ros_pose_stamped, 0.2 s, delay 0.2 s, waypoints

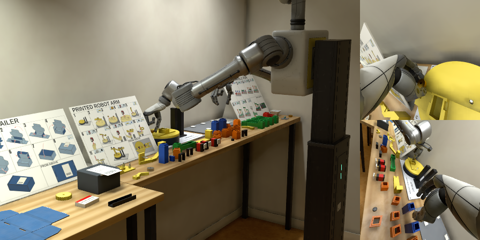R 527 -157 192, 0 0 -100, 67 75 0, 43, tips 14 21 134, 26 80 135, 7 80 135, -11 43 71. L 703 241 89, 0 1 -100, -71 -71 -1, 23, tips 15 -31 133, 25 -72 135, 6 -69 135, -11 -43 65. Base. Camera -759 2057 604, 57 -80 -20, -82 -58 0
right_pose: {position: {x: 0.5271, y: -0.1569, z: 0.1917}, orientation: {x: -0.357, y: -0.934, z: 0.001, w: 0.001}}
right_gripper: {position: 0.0429}
right_thumb: {thumb_x: 0.0137, thumb_y: 0.0209, thumb_z: 0.1343}
right_index: {index_x: 0.0257, index_y: 0.0798, index_z: 0.1350}
right_middle: {middle_x: 0.0073, middle_y: 0.0802, middle_z: 0.1353}
right_ring: {ring_x: -0.0107, ring_y: 0.0434, ring_z: 0.0713}
left_pose: {position: {x: 0.7035, y: 0.2413, z: 0.0885}, orientation: {x: -0.924, y: 0.382, z: 0.002, w: 0.005}}
left_gripper: {position: 0.0228}
left_thumb: {thumb_x: 0.0155, thumb_y: -0.0313, thumb_z: 0.1333}
left_index: {index_x: 0.0254, index_y: -0.0719, index_z: 0.1350}
left_middle: {middle_x: 0.0063, middle_y: -0.0688, middle_z: 0.1350}
left_ring: {ring_x: -0.0106, ring_y: -0.0433, ring_z: 0.0649}
base: {forward: 0.0000, left: 0.0000, turn_left: 0.000}

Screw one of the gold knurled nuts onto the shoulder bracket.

right_pose: {position: {x: 0.5271, y: -0.1570, z: 0.1919}, orientation: {x: -0.354, y: -0.935, z: -0.001, w: 0.001}}
right_gripper: {position: 0.0430}
right_thumb: {thumb_x: 0.0135, thumb_y: 0.0210, thumb_z: 0.1343}
right_index: {index_x: 0.0258, index_y: 0.0799, index_z: 0.1350}
right_middle: {middle_x: 0.0071, middle_y: 0.0811, middle_z: 0.1350}
right_ring: {ring_x: -0.0107, ring_y: 0.0434, ring_z: 0.0714}
left_pose: {position: {x: 0.7023, y: 0.2429, z: 0.0885}, orientation: {x: -0.652, y: 0.758, z: 0.003, w: 0.000}}
left_gripper: {position: 0.0209}
left_thumb: {thumb_x: 0.0156, thumb_y: -0.0323, thumb_z: 0.1330}
left_index: {index_x: 0.0254, index_y: -0.0706, index_z: 0.1350}
left_middle: {middle_x: 0.0066, middle_y: -0.0683, middle_z: 0.1349}
left_ring: {ring_x: -0.0106, ring_y: -0.0433, ring_z: 0.0644}
base: {forward: 0.0003, left: 0.0005, turn_left: 0.000}
